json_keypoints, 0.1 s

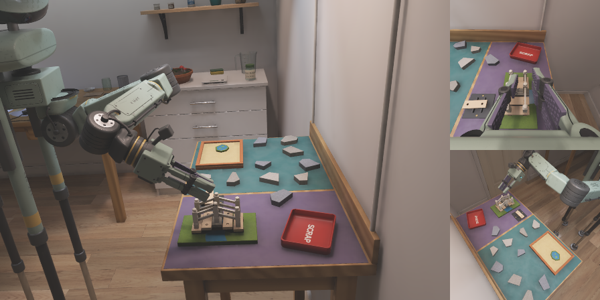R 628 -477 135, 82 -16 -55, -19 -98 1, 26. Base. Camera 594 -1176 517, 11 91 -40, 99 -15 -7
{"arm": {"points": [529.3, -457.4, 200.9, 632.2, -453.9, 134.9, 623.4, -499.5, 135.1]}, "base": [0.0, 0.0, 0.000]}

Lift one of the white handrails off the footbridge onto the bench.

{"arm": {"points": [533.7, -458.4, 190.9, 636.5, -455.0, 124.9, 627.7, -500.6, 125.1]}, "base": [-0.2, 0.3, 0.000]}
